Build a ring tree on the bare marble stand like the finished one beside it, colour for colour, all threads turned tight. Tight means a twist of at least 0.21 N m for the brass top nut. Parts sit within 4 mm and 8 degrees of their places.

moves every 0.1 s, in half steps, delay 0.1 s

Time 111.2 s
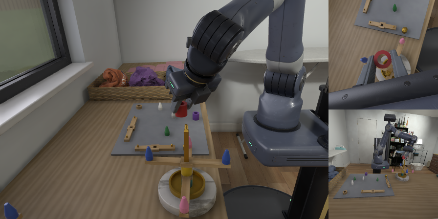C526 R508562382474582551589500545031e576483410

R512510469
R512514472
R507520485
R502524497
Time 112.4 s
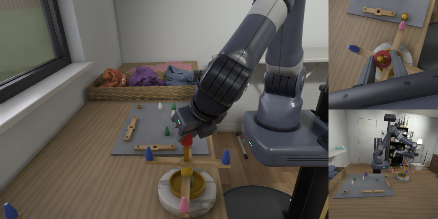C526 R510583375474582551589500545031e570490399

R502552501
R502536501
R500518503
hold
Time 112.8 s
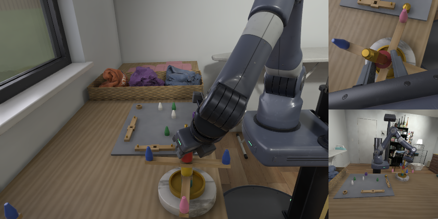C526 R510594375474582551589500545031e568493396

hold
hold
R502500501500500500515
hold
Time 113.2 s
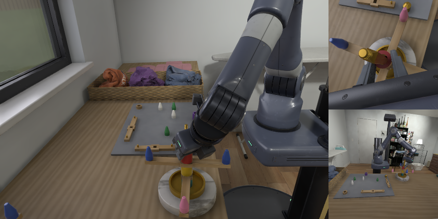C526 R510594375474582551589500545037e567493396

hold
hold
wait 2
R506482492
R512464482
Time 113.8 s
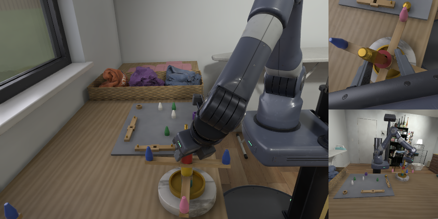C526 R510593375474582551589500545046e568493396

R515446474
R515432471500500500490
R513418477
R509410492
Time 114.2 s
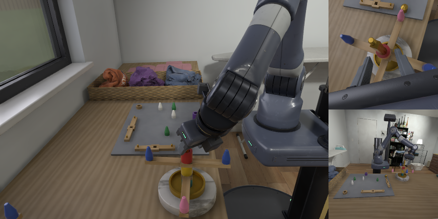C526 R514578368474582551589500545036e573490398

R504412518498502499500
R499416543497506498500
R495426567496510499500
R491440585496510499500
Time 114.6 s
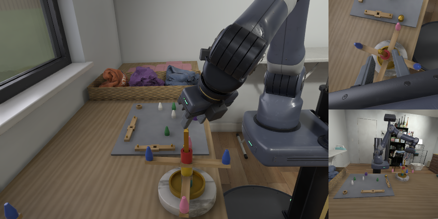C526 R514560376477583550591500541036e578483409

R484458597496512499500
R478472602494514498500
R473488601495514496500
R472500603494512498500
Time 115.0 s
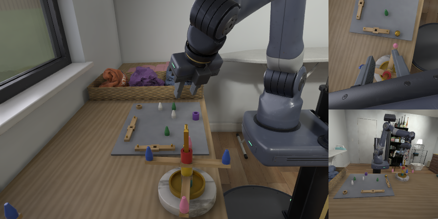C526 R510554395482586548594500534036e581479421

R471508604494512498500
R472514603496512499500
R472522603496512499500
R476526601496512499500
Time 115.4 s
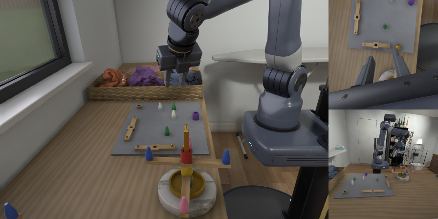C526 R504557417488588546597500525036e581478428

R479530604494512501500
R483534602494512501500
R489538598496512499500
R493542599496512499500
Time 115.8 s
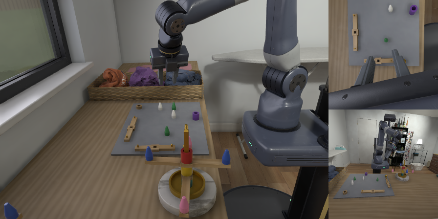C526 R499565442494590543599500515036e578478434

R500546597494510501500
R504550595494510501500
R509556591496510499500
R510562587496510499500
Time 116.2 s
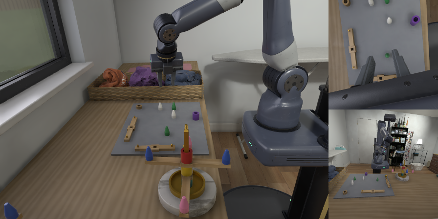C526 R499574460497592539600500507036e573479439

R512568581497510500500
R516574576496510502500
R516580566496508502500
R516584561497508500500
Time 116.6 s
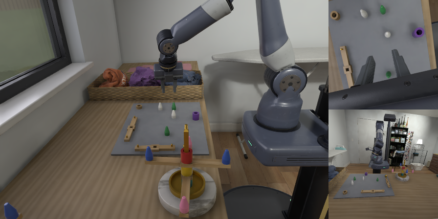C526 R502590478499593536600501500036e565483446

R513582551497508500500
R513578541497506500500
R510564529
R506548518500502500500
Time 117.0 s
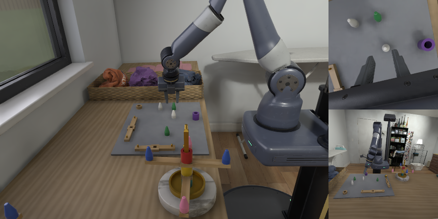C526 R505608488502594534600500495036e555489453

R502524507
hold
hold
hold
